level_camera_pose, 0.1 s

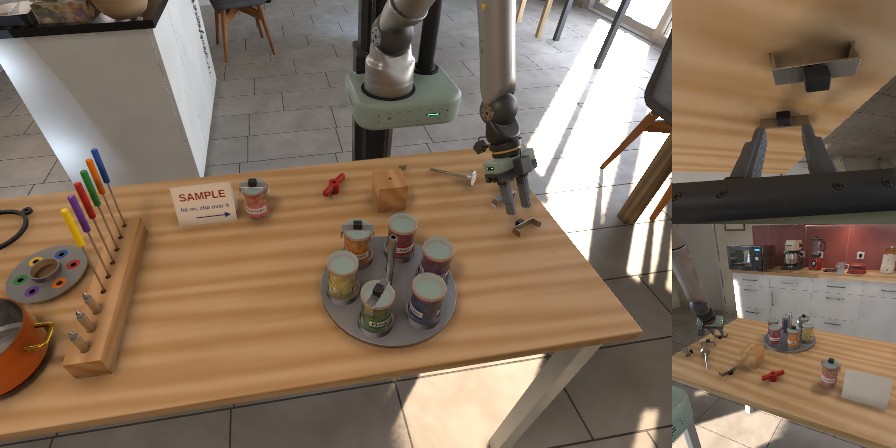R 408 621 686, 28 83 -49, 87 0 49, 37. Base. Camera 667, -1 70 71, 100 2 0
R602655421528583451587500549037 B500500500

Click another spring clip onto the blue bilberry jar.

R602657421528583451587500550037
